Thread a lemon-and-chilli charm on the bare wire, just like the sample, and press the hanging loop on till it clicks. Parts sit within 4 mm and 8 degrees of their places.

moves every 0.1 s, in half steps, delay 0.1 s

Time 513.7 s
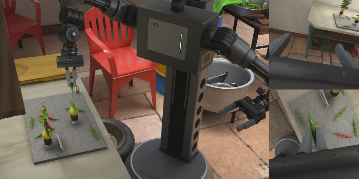C532 R436707593506591458401499484011e420627681 L593713542411530464464505593110e681721615

hold
hold
hold
R501516503
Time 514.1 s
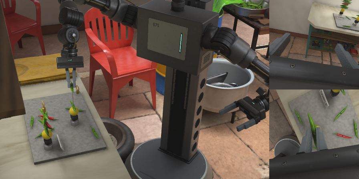C532 R436708592506591459401500484011e420628680 L593713542411530464464505593110e681721615

R499536502
R500558500
R500572500
R500574500e488538483
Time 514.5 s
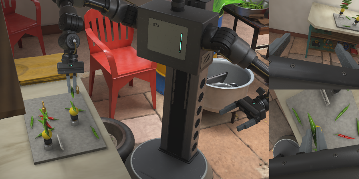C532 R436717593506591459401500484011e418631679 L593713542411530464464505593110e681721615

R499568502e490538484
R500550500e494526490
R499534502500500500513
R500516500
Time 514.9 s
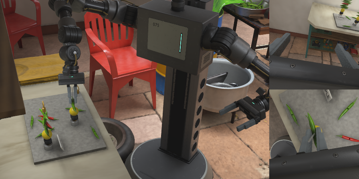C532 R436729593506591459401500484011e416639676 L593713542411530464464505593110e681721615

hold
hold
hold
hold
R500494500501508498500
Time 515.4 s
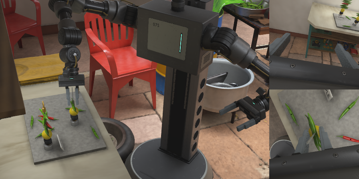C532 R436731593506591459401500484024e416640675 L593713542411530464464505593110e681721615

R500486496503518499500
R499474484504526500500
R498464468506532501510
R491460455506536501500
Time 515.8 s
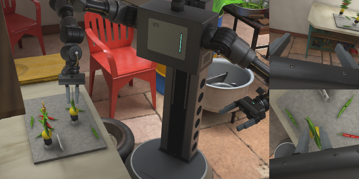C532 R436727591502592460400500497024e418638673 L593713542411530464464505593110e681721615

R482464451506536501500
R469476455507532499500
R460488460505530498500
R448506465505530498500
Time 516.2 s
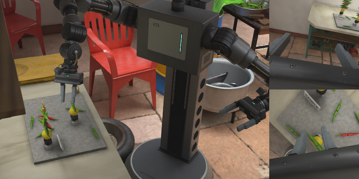C532 R431721581493594465402500521034e425634664 L594713542411530464464505593110e681721615

R438524471505534498500
R431544477505536498500
R428562484505538498500
R434578489505538498500e507574459
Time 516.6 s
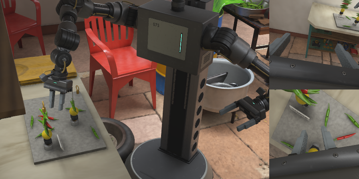C532 R420725576488595471409501541034e429640655 L594713542411530464464505593110e681721615

R442584495505538498500
R453580499504534500500
R469568500503528499500
R482552500503522499500
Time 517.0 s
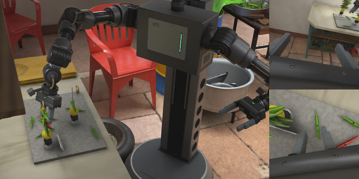C532 R407743574482596479424500565034e431655647 L593713542411530464464505593110e681720615

R491536500503516499500
R496518500
hold
hold
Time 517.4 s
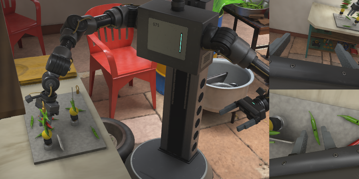C532 R406749574481597483431500572034e434662643 L593713542411530464464505593110e681720615

hold
R496512498
R495524497
R495532497
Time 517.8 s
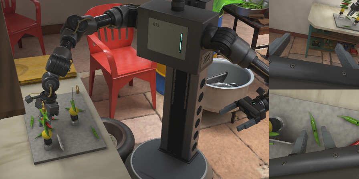C532 R405751574481597482431500572034e434663643 L594713542411530464464505593110e681720615

R496530498498500499486e503532499
R498522499e501528498
R497516501e501518498 Le501502498
hold
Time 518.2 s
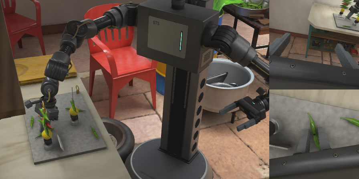C532 R405756574482597482430500572020e434668642 L593712542411530464464505593110e680719616

hold
R499502497 L501502498
hold
L499504502
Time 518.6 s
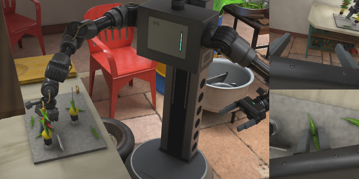C532 R405757574482597482430500572020e435669642 L594713542411530464464505593110e680720616

hold
hold
R500500500500500500514
hold
hold
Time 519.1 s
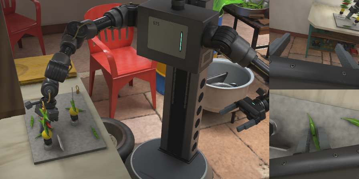C532 R405757574482597482430500572020e434669642 L594713542411530464464505593110e680720616

hold
R499498502
R501484503
R503466504
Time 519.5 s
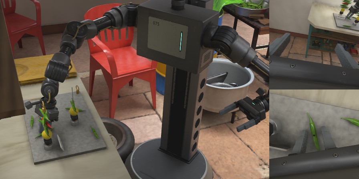C532 R405757574482597482430500572034e434669642 L594713542411530464464505593110e680720616

R503462504
R503468504
R502482501
hold
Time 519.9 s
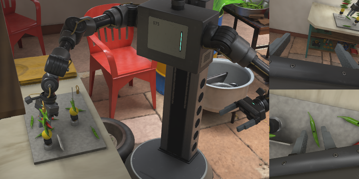C532 R405750574481597482430500572034e433664644 L594713542411530464464505593110e680720616

hold
hold
R500510500 Le503506495
R499522497502500501500
R499530497
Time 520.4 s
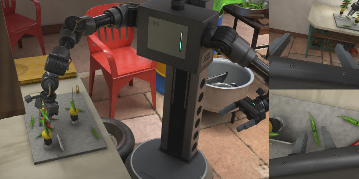C532 R405750574482597482430500572034e433665644 L593713542411530464464505593110e680721616

R499528497500502500486
R498524499500502500500
R498514499 L499498502
R498506499
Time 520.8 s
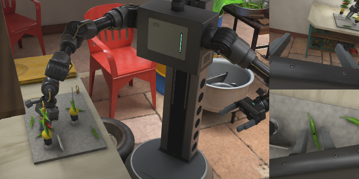C532 R405756574481597483431500572025e434669642 L593713542411530464464505593110e680721615

hold
hold
R500500500500500500488
hold
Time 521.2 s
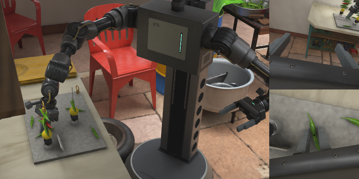C532 R405757574481597483431500572020e435670642 L593713542411530464464505593110e680721615

hold
hold
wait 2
R501492503500490500500
R504484506500482500500
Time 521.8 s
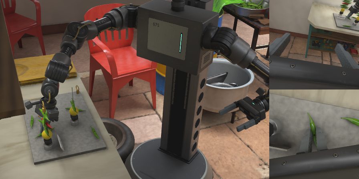C532 R405757574481597483431500572011e435670642 L593713542411530464464505593110e680721615

R506470514500472500500
R511462523500466500500
R514452530498462499500
R518448531499460497500
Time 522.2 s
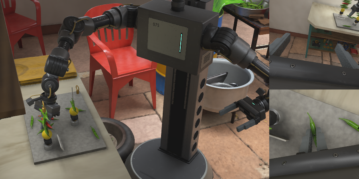C532 R406751576484597480419499559011e429664647 L593713542411530464464505593110e680721615

R519444530501458498500
R520444530503458499500
R521442529500460500500
R521440529500460500500
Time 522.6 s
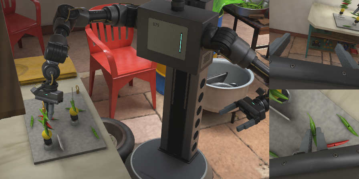C532 R410741582491597476406499533011e423653657 L593713542411530464464505593110e680721615

R522438527501460498500
R525438526501460498500
R525440526501460498500
R525440526500458500500
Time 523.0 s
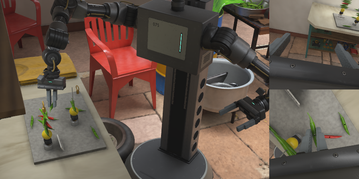C532 R414728588498597474400500506011e420644665 L593713542411530464464505593110e680721615

R525442526500460500500
R525444526500460500500e506452528
R526448529501460498500e507456526
R528452530501460498500
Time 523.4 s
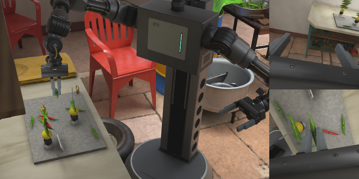C532 R419718592504597474402499481011e420635672 L593713542411530464464505593110e680721615

R530460529500460500500
R530464529502460501500
R530474524502464501500
R529482519501468498500
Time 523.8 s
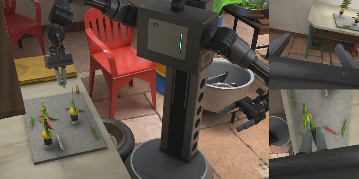C532 R426708599512597477413499450011e421628677 L593713542411530464464505593110e680721615

R526490511501472498500
R521494506500476500500
R517498502500482500500
R513498500500488500500
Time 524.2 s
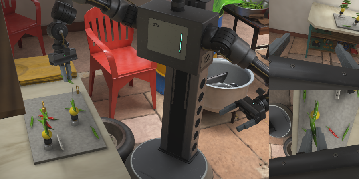C532 R431705602516597480424500435011e422625678 L593713542411530464464505593110e680721615

hold
R503500499500498500500
hold
hold
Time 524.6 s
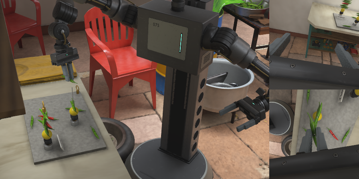C532 R433705602518597482429500429011e423625678 L593713542411530464464505593110e680721615

hold
R504500493
R505500485
R510502476
R513502471500498500500
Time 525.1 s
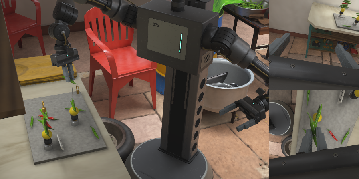C532 R434705600518597482429500430011e423625676 L593713542411530464464505593110e680721615

R515504470
R513506473
R511506479
R507504486
